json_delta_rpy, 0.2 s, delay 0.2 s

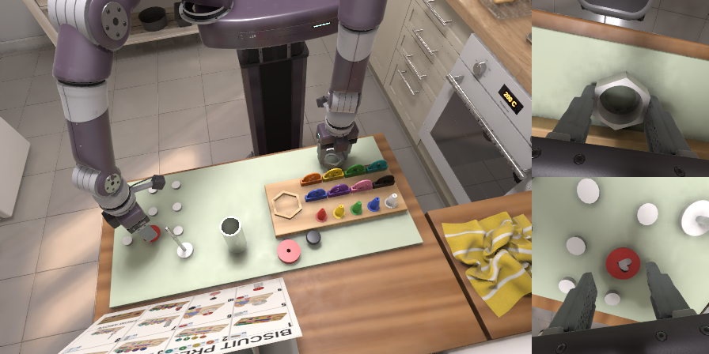R 454 -446 67, 1 0 -100, 87 50 0, 58. L 339 71 35, 0 0 -100, 0 100 0, 56. Base. Camera 824 -169 776, -53 5 -85, 19 98 -6

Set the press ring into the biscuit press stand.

{"left": {"position": {"x": 0.4, "y": -0.7, "z": 27.0}, "rotation": {"roll": -0.2, "pitch": -0.2, "yaw": 0.0}, "grip": 0.53}}
